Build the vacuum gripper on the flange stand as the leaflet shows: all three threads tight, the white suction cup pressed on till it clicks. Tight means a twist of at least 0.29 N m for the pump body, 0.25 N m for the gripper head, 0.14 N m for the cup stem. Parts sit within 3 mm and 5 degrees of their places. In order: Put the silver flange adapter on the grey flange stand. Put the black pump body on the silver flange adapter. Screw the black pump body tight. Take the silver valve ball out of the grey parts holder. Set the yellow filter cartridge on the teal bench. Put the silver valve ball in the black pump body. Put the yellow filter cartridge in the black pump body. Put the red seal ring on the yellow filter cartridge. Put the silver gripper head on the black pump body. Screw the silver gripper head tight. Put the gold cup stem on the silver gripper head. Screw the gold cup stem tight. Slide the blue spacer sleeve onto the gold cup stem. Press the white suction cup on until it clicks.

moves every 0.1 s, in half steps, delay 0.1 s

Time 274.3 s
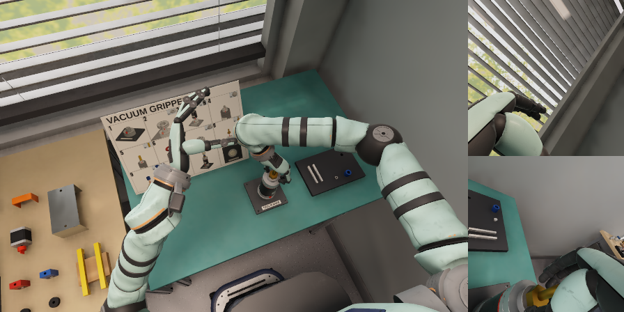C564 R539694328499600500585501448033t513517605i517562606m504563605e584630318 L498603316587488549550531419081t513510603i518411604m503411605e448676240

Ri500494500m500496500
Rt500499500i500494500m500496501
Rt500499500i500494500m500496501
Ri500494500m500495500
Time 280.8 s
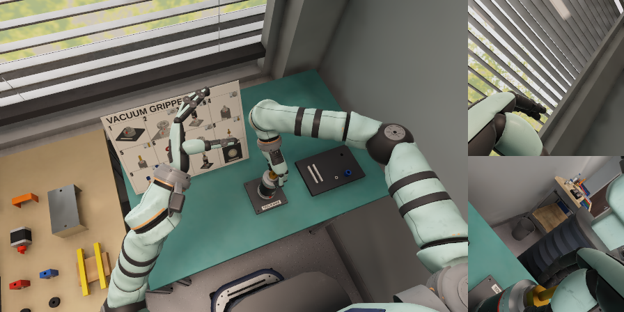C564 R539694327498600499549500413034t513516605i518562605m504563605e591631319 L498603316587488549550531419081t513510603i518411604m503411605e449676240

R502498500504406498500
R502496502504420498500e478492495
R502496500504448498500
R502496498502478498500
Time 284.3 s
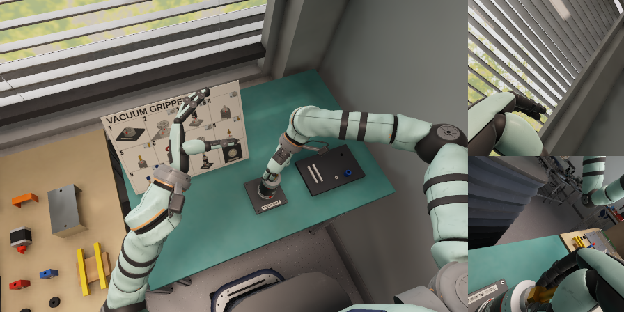C564 R538694327501600500421501439017t512521604i517550605m504552605e619628317 L498603316587488548550532419081t513510603i518411604m503411605e448676240

R502498502502588500500e524440493
R504498502502582502500
R504498500500572502500e502462496 Le500500500
R504498498498566500500e518520495
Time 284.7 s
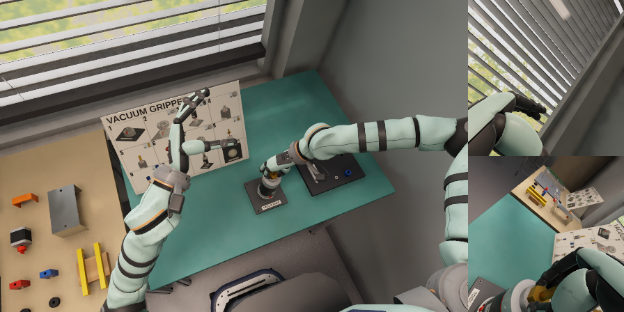C564 R538694327501600501400501503017t512522604i517551605m504552605e624616315 L498603316587488548550531419081t513510603i518411604m503411605e448676240

R506498498500572498500e524556495
R506498500504584498500
R506498500504584500500
R506496500504566502500
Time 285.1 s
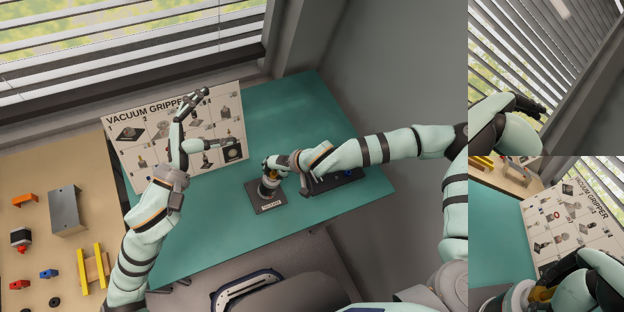C564 R538694327501600498418502556017t512522604i517551605m503552605e627624315 L498603317587488549550531419081t513510603i518411604m503411605e448676240

R506496500504552500500
R506498500502546498500
R506498498502544498500
R506496498502544498500e462500510
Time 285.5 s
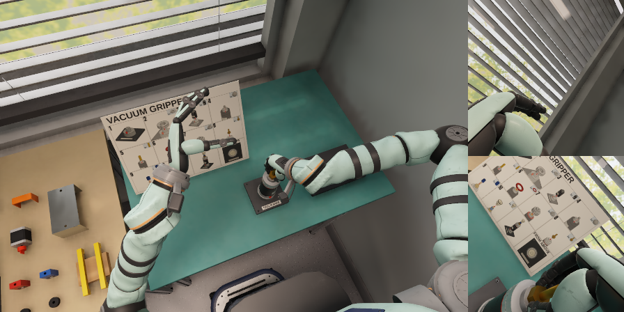C564 R538694328500600499450501587017t513522604i517551605m503552605e621628316 L498603316587488549550531419081t513510603i518411604m503411605e448676240

R506496498502544498500
R506496498502544498500
R506496498500544498500
R506496496500546498500
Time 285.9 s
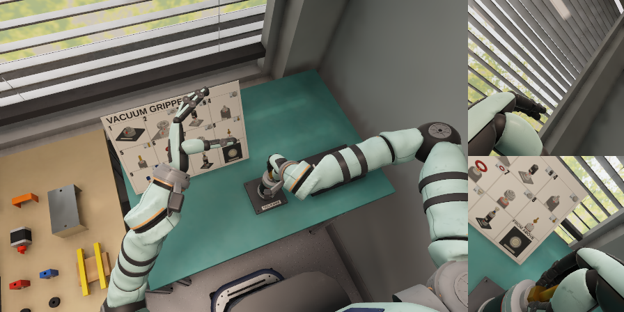C564 R538694328499600499483501598017t512522604i517551605m504552605e613629318 L498604316587488549550531419081t513510603i518411604m503411605e449676240

R508496496502536498500
R508496496502518498500
hold
hold
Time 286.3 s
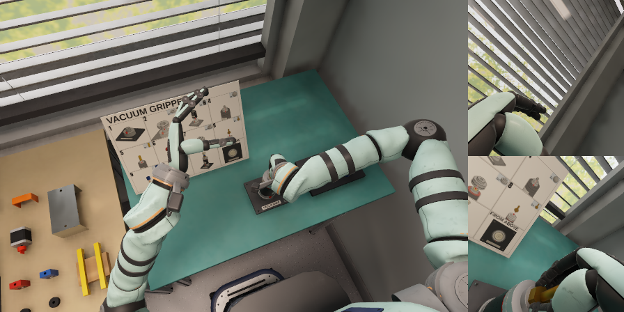C564 R537694328499600499508501600017t510523604i517551605m504553605e607628319 L497604316587488549550531419081t513510603i518411604m503411605e448676240

hold
R508496496500498498500t503512497i500491497m500494498
R508496496500492498500t500501500i500499500m500499500
R508496496500476498500t500499500i500501500m500501500
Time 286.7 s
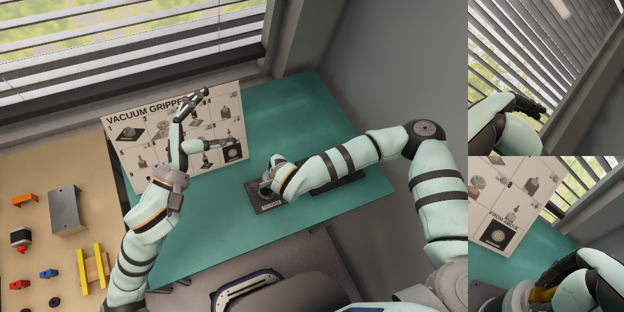C564 R538694328499600499507501600018t510522604i518551606m504553606e606628319 L498604316587488549550531419081t513510603i518411604m503411605e448676240

R506498496502458498500t500499500i499501500m500501500
R506498496502436498500t499498499i499501499m500502499
R504498498500416500500t499498499i499501499m500502499e571496487
R504498498500406500500t500493500i500508499m500508499
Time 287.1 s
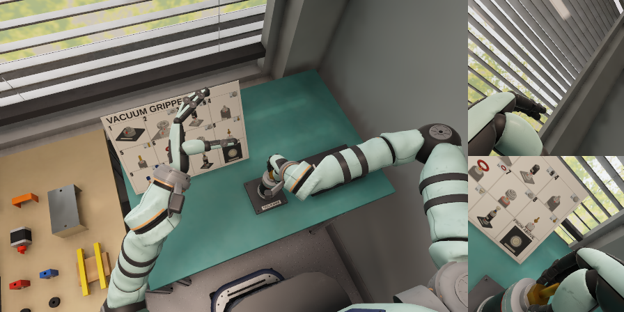C564 R538694327501600499469501595024t510520604i517556606m504556605e614629318 L498603316587488548550531419081t513510603i518411604m503411605e448676240

R502498496502404500500t502496501i500509499m500507500
R502498496500404500500t502498501m500504500
R502496498500406500500i500502500
R500496498500418502500t501501500i500499500
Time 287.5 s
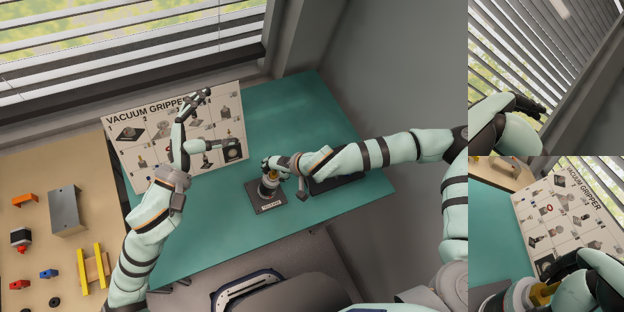C564 R539694327502600499414502551035t512516604i517564605m504562605e627625315 L498603316587488548550531419081t513510603i518411604m503411605e448676240

R500496500502434502500
R500496500502462502500e490478502
hold
R500496498500498500500
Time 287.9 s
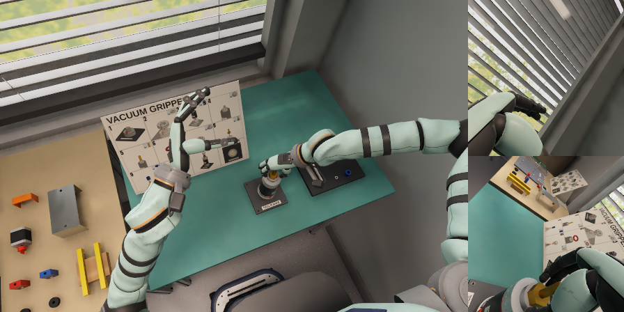C564 R538694327500600500401500514034t512516604i517563605m504562605e627619315 L498603316587488549550531419081t513510603i518411604m503411605e449676239

hold
hold
hold
hold
hold
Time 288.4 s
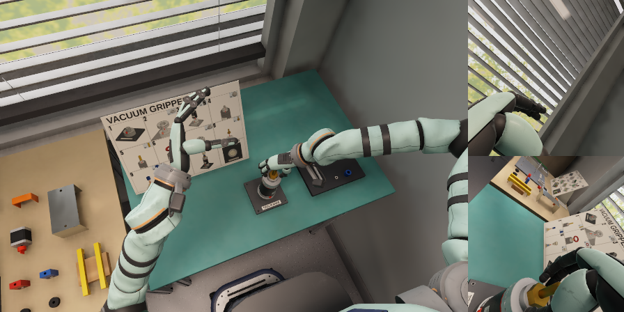C564 R538694327500600500401500514034t512516604i517563605m504562605e626618315 L498603316587488549550531419081t513510603i518411604m503411605e449676239

hold
R500498496
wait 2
Rt501502500i500498500m500498500
Rt501504500i500496500m500495500
Rt500504500
Rt500504500i500497500m500495500
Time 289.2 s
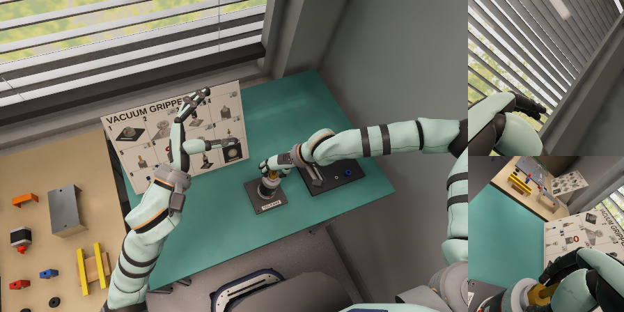C564 R538694327500600500401500514029t513519604i517560605m504559605e626618315 L498603316587488549550531419081t513510603i518411604m503411605e449676239

Rt500504500i500497500m500495500
Rt500504500i500497500m500495500
Rt500499500i500497500m500498500
Rt500498500i500497501m500501500
Ri500497501
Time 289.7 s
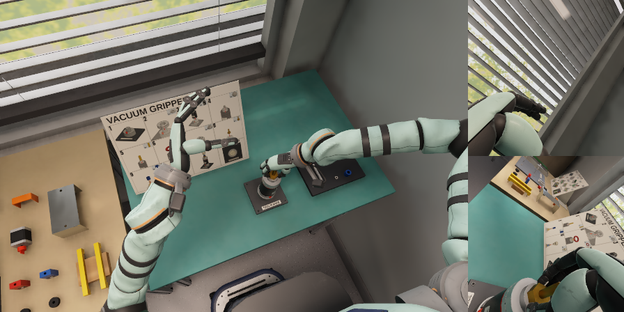C564 R538694327500600500401500514023t513520605i517556605m503555606e626618315 L498603316587488549550531419081t513510603i518411604m503411605e449676239

Ri500495500
Rt501510498i500495498m500496499
Rt501517496i500491497m500493498
R502496498500504500500t501512498i500494498m500495499
R500496498500520500500t501513497i500492498m500496499
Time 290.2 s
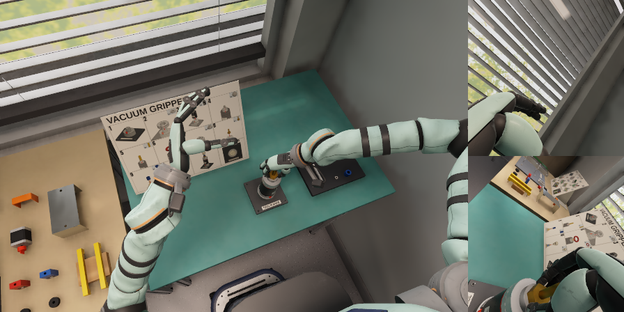C564 R538694327500600500401500514020t512522604i517554605m503554605e626618315 L498603316587488549550531419081t513510603i518411604m503411605e449676239

R500498496500538500500t502514496i499490496m500495498
R500498496500542500500t503516495
R500496498500538500500t504517495i499489496m501494498
R500496500500536500500t506519494i499488496m501493497
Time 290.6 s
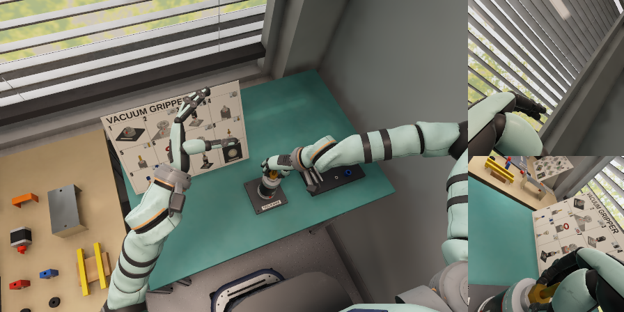C564 R538694327501600500407501536019t510522604i518553605m503554605e627620314 L498603316587488548550531419081t513510603i518411604m503411605e449676239

R500496502502536500500t504520493i499487495m501491496
R502496502502536500500t503521492
R502496502500536500500
R504496504500536500500t505521493
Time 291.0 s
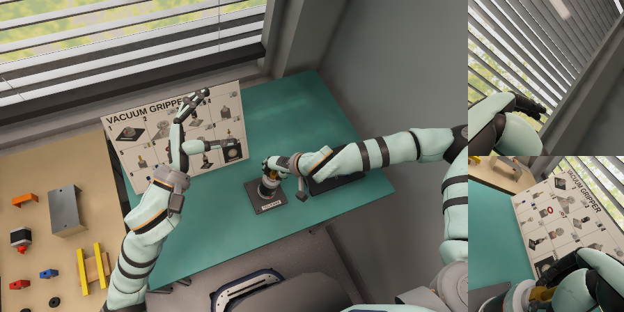C564 R538694327501600500420501560016t511524604i518551604m504555605e626625315 L498603316587488548550531419081t513510603i518411604m503411605e449676239

R504496504502534500500
R504496504502520500500
hold
Rt508521492i499491496m500490496
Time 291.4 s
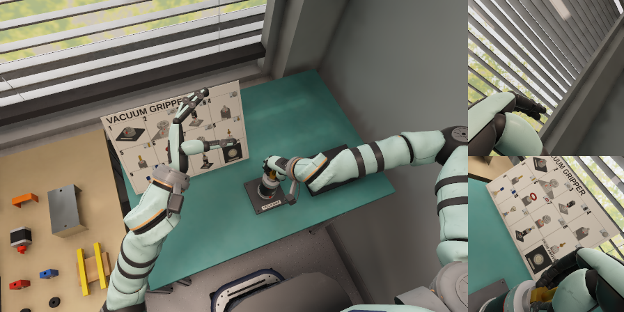C564 R537694327500600500435500576016t509524604i518550604m504555605e624627315 L498603316587488549550531419081t513510603i518411604m503411605e449676239

R506496504500502500500
hold
R506496504500504500500t509521493
R506496504500516498500
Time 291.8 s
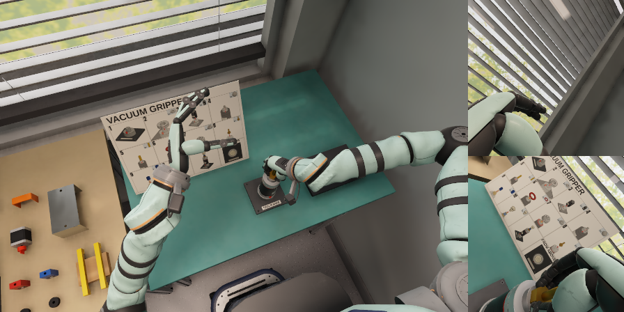C564 R537694327500600500435500576016t510524604i518551604m504555605e624627315 L498603316587488548550531419081t513510603i518411604m503411605e449676239

R506496504500528498500
R506496504500532500500
R506496504500530500500
R508496504502520500500t509521492i499491497
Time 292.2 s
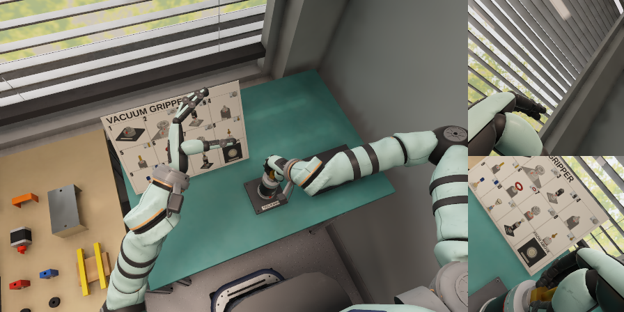C564 R537694327500600499451501587016t511524604i518551604m504555605e621628316 L498603316587488549550531419081t513510603i518411604m503411605e449676239

hold
R508496504500502498500
hold
Rm499489495
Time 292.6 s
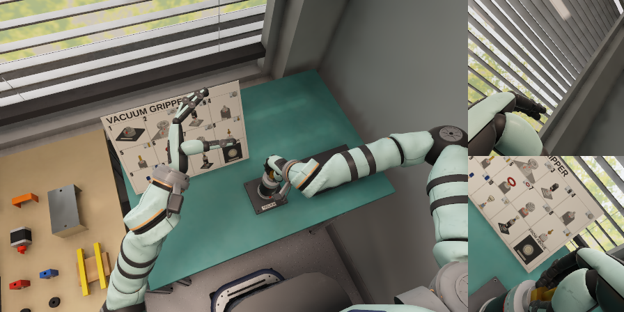C564 R537694327500600500455500589016t511524604i518550604m504555605e619629317 L498603316587488548550531419081t513510603i518411604m503411605e449676239

R508496504500504500500
R508496504500518500500
R508496504500532500500e474498505
R508496504500536498500e470494507
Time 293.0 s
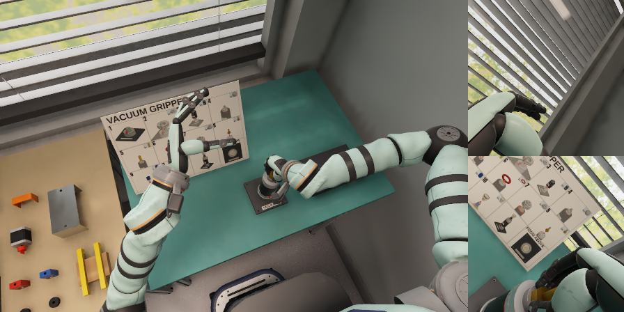C564 R537694327500600500463500593016t511524604i518550604m503556605e618629317 L498603316587488549550531419081t513510603i518411604m503411605e449676239

R510496504500536498500
R510496504500524500500t511521492
hold
hold
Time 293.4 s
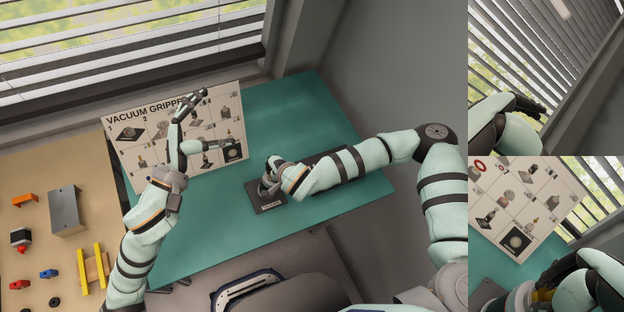C564 R537694327500600500481500598016t510524604i518549604m503556605e613629318 L497604316587488549550531419081t513510603i518411604m503411605e449676239

Rt512522492i499493497m500487495
R512496503500506498500
R510496502500518498500
R508496502500530498500
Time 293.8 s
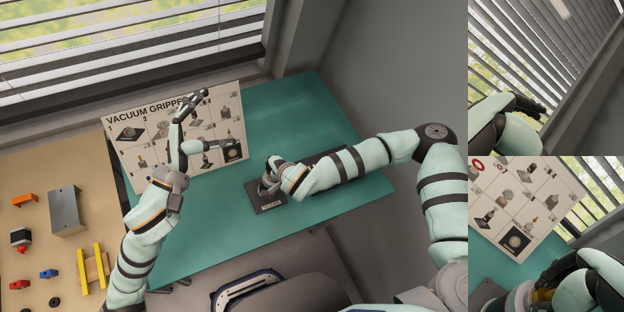C564 R537694327500600500483500599016t510524604i519549604m503556605e613629318 L497603316587488548550531419081t513510603i518411604m503411605e449676239

R506496500500536498500t512524491i498491497m501484494
R508496496500534498500t500512495i499492497m501484493
R510496492500520500500t493507498i499491497m500489497
R512496489500508500500t493506498m500489497
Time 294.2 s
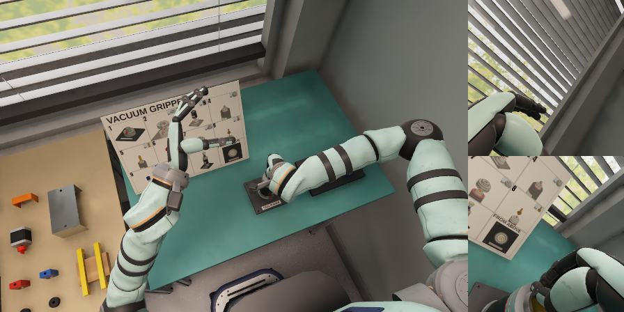C564 R536694328500600500506500600000t522540599i517545603m504553605e606628319 L497604317587488549550531419081t513510603i518411604m503411605e449676239

Rt494507497i500491496
Rt496508496i500489495m500487495
Rt496508497
R506498496t495500500i500495498m500491496
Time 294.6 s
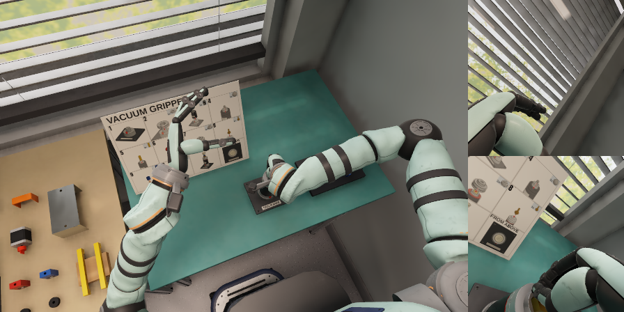C564 R536694328499600501508499600000t520541599i518546604m504555606e605628319 L497604316587488549550531419081t513510603i518411604m503411605e449676239

R500498496t493486504i500507501m500501498
R500498496498500498500t493477505i500515502m500508499
R502498496498498498500t494477504i500515501m500509499
R508500494498486498500t493477503
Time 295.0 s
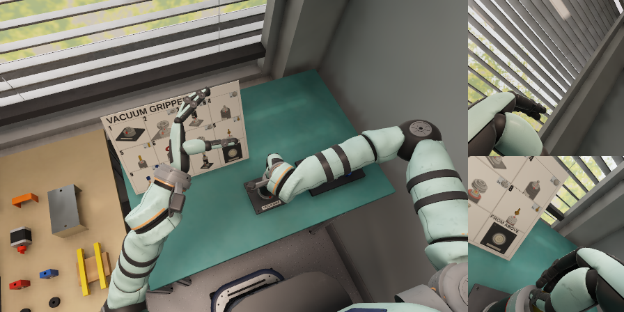C564 R535694328500600500508500600016t517529603i518556605m504558605e604628319 L498603316587488548550531419081t513510603i518411604m503411605e449676239

R512500495500474500500t497490500i500504500m500503500
R512498497500470500500t499498500
R512498497500466500500t500502500
R508498498498448500500
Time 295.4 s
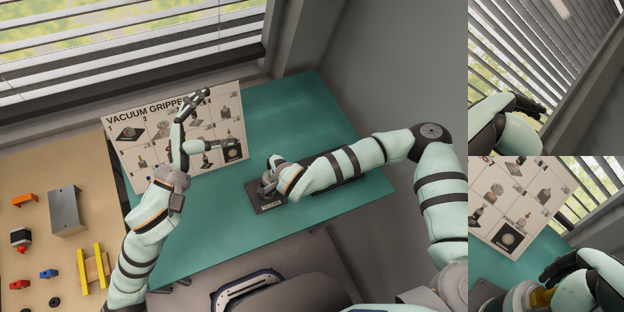C564 R537694328500600500488500599036t512514604i518562605m504563605e610629319 L498603316587488548550531419081t513510603i518411604m503411605e449676239

R502498498498430500500
R500498496500422500500e557488487
R502496496500420502500
R502496498500420502500
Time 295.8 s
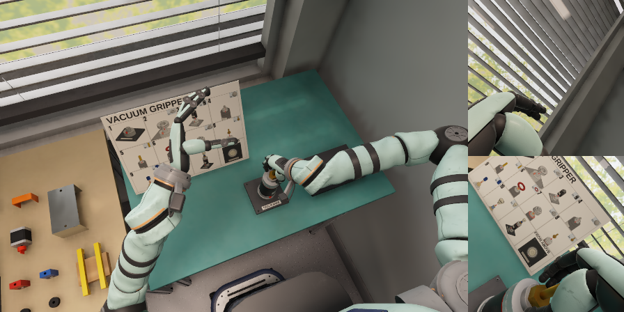C564 R538694327501600500439501580035t512516605i518563605m504563605e621628316 L498603316587488548550531419081t513510603i518411604m503411605e449676239

R502498498498420500500
R502498496498418500500
R500496498498426502500
R498494500500456502500
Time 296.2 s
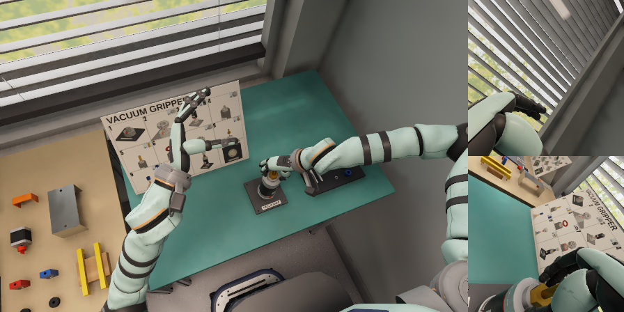C564 R538695327502600500404502529035t512516605i518563605m504563605e627622314 L498603316587488549550531419081t513510603i518411604m503411605e449676239

R498494500500486502500
Re492490502
hold
hold
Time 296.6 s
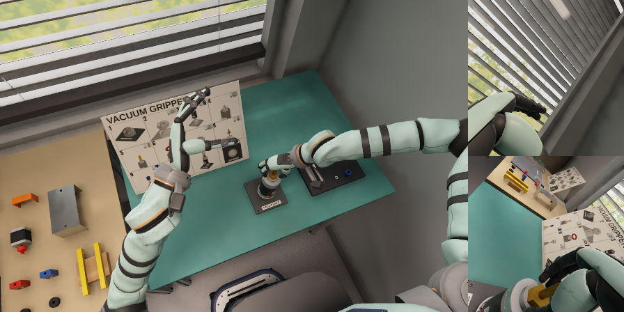C564 R538694327500600501401500517035t512516605i518563605m504563605e626618315 L498604316587488549550531419081t513510603i518411604m503411605e449676239

Rt500503500i500497500m500498500
Rt500505500i500495500m500495500
Rt500505500i500495500
Rt500505500i500495500m500495500
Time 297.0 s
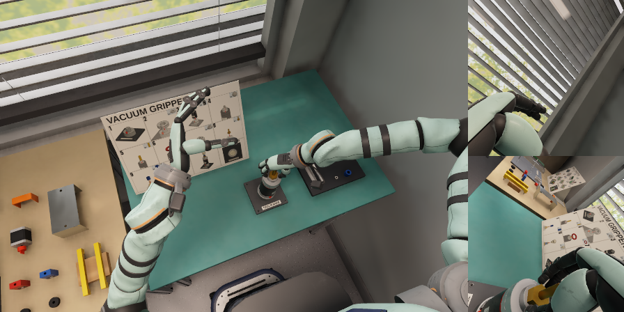C564 R538694327500600500402500517028t513519605i518559605m504560605e626617315 L498603316587488549550531419081t513510603i518411604m503411605e449676239

Rt500504500i500495500m500495500
Rt500502500i500495500m500495500
Rt500499500i500499500m500495500
Rt500506499i500496499m500499500
Rt502517495i500490496m500497498
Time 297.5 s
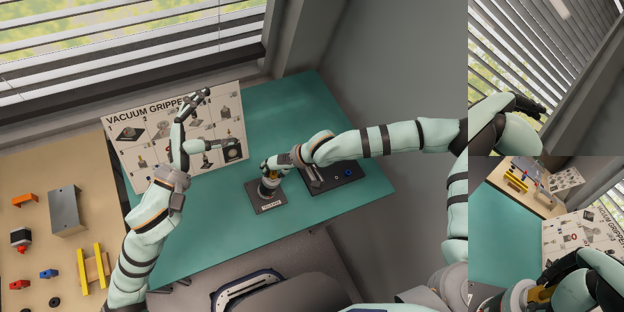C564 R538694327501600500402500517021t513521605i518555606m504555606e626617315 L498603316587488549550531419081t513510603i518411604m503411605e449676239

Rt503526490i499484494m500494496
R500498496500502500500t503527489i499483493m500492496
R500496496500518500500i499482494
R500496498500536500500
R500496498500544500500m501491497
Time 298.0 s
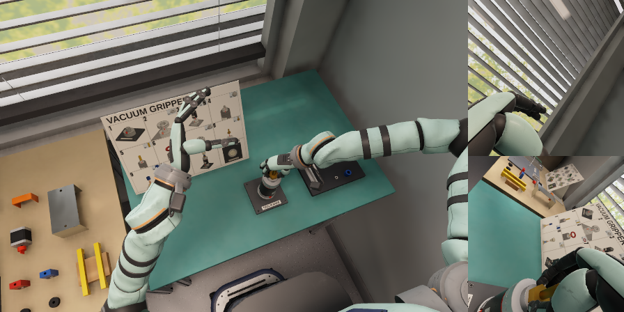C564 R538694327501600500403501523018t512524604i518554605m503555605e626618315 L498603316587488548550531419081t513510603i518411604m503411605e449676239

R500496498500546500500
R500496498500546500500
R500496500500542500500t508519494i498488496m500493498
R500496500502526500500t510519494m500492497
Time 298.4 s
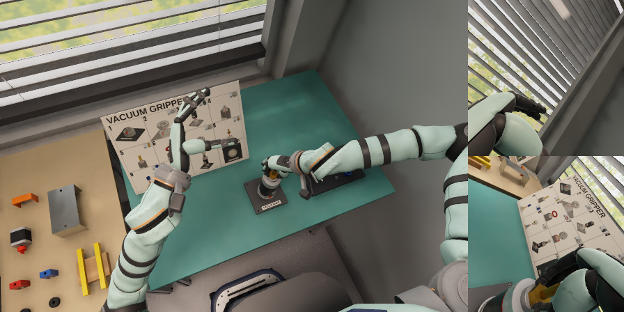C564 R538694327501600500416501555017t507524604i519552605m504555605e627623315 L498603316587488548550531419081t513510603i518411604m503411605e449676239

Rt512522492i498487495
R500496498500502500500t512525491i499485494m500492497
Rt513526490i499484494
R500496498500504500500
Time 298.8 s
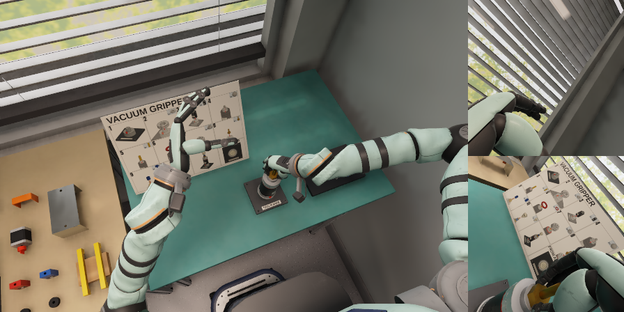C564 R538694327500600500423500564016t507524604i519552605m504554605e626624315 L498603316587488548550531419081t513510603i518411604m503411605e449676239

R500496498500520500500t514526489i497484493
R498496496500534500500
R498496496500526500500
R500496498t517526489
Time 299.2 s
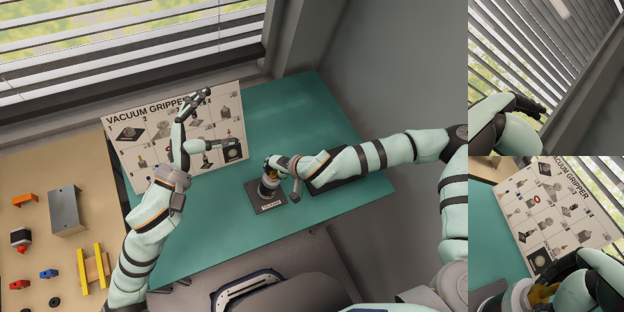C564 R538694327500600500432500573016t506525603i519552605m503554605e624626315 L498603316587488549550531419081t513510603i518411604m503411605e449676239

hold
Rt519527489
hold
Rt520527489
Rt511514496i499492497m500496498
R500496498500506498500t499500500i500499500m500499500
Rt500499500i500501500m500501500
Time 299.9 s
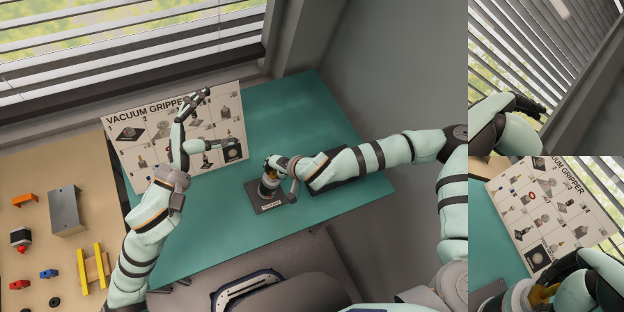C564 R538694327500600500435500576016t505524603i518553605m503554605e624626315 L498603316587488549550531419081t513510603i518411604m503411605e449676239

Rt501499500i500502500m500502500
R502488498t502498500i500502500m500502500
R502472498t502498500i500503500m500503500
R502458498t504491500i499509500m500508500
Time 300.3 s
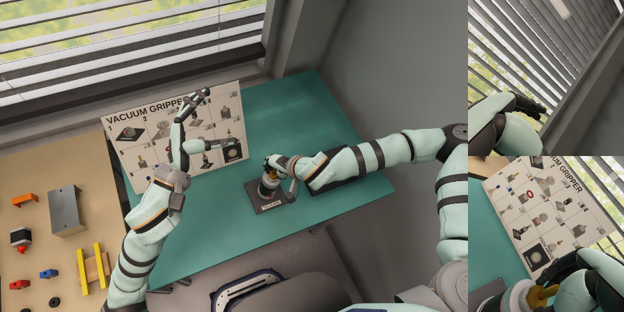C564 R538693327501600499437501577022t504522603i519555605m503556605e623626316 L498603316587488548550531419081t513510603i518411604m503411605e449676239

R500448496t506493501i499508500m500506500
R500450496t506496501
R500462498i500501500
R500476498t502500500
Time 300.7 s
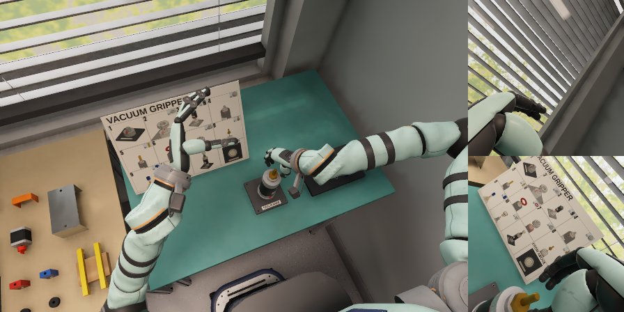C564 R538683327501600500437501577035t510515604i518563605m503563605e625619315 L498603316587488548550531419081t513510603i518411604m503411605e449676239

R500488498t502500500
hold
hold
hold
Re508536498
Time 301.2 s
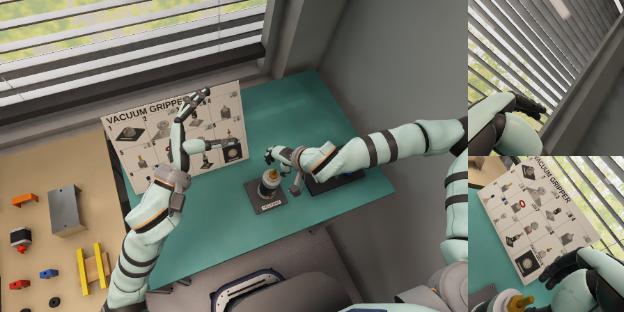C564 R538681327501600500437501577035t513515604i518563605m503563605e625617315 L498603316587488549550531419081t513510603i518411604m503411605e449676239

Re516570495
Re512584491
Re507594488
Re501592482
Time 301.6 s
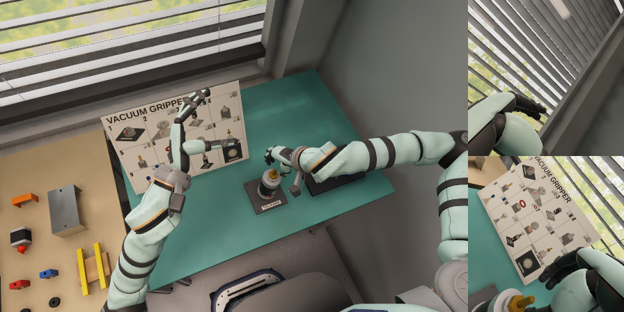C564 R538681327501600499437501577035t513515604i518563605m503563605e627630314 L498604316587488549550531419081t513510603i518411604m503411605e449676239

Re495598476
Re487598473
Re478598467
Re479574473
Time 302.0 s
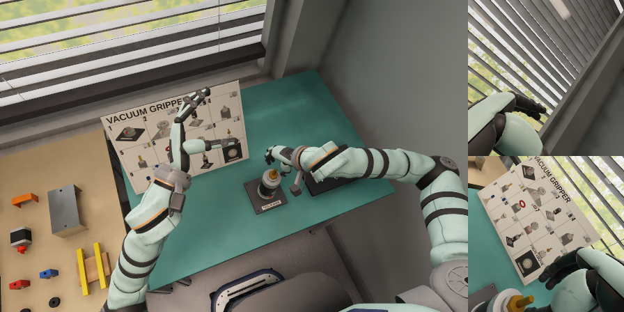C564 R538681327501600499437501577035t513515604i518563605m503563605e626650309 L498604316587488549550531419081t513510603i518411604m503411605e449676239

R500498498
hold
hold
hold
R524490503504492502500t500502500i500499500
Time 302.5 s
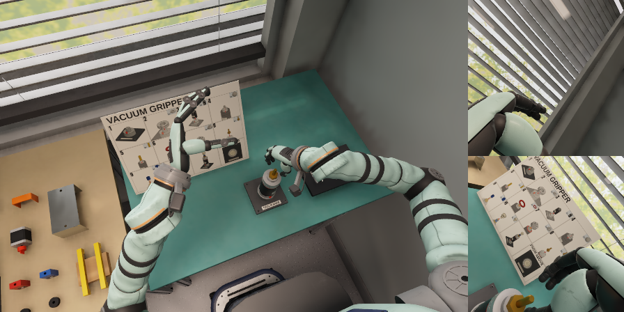C564 R538681327501600499437501577035t513515604i518563605m503563605e624659306 L498603316587488549550531419081t513510603i518411604m503411605e449676239

R550486508508484502500t500508499i500495499m500498500
R577490512510478500500t500503500i500499500m500499500
R595496520512472499500t500508499i500495500m500497500e598486449
R599506521512468499500t500497500i500502500m500500501e599488435
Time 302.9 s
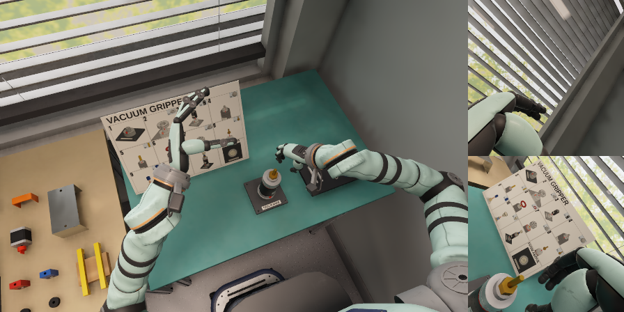C564 R548679330500600505429497570029t513520604i518560605m503561605e636657301 L498603316587488548550531419081t513510603i518411604m503411605e449676239

R599520521512468497500i500502500m500501500e591486430
R595532522514470497500m500501500
R591542520514470497500
R587548518514470495500
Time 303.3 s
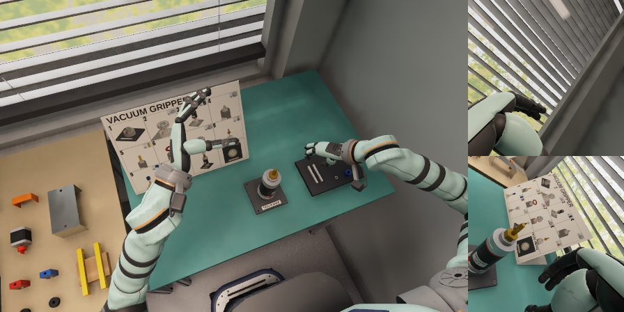C564 R570684335499599514414492550031t513518604i518561605m503562605e656654285 L499603316587488548550532419081t513510603i518411604m503411605e449676239

R585552516516470493500e536496446
R581558516516468491500e524506455
R579564516514468491500e514512463
R575568515514470491500e505522470
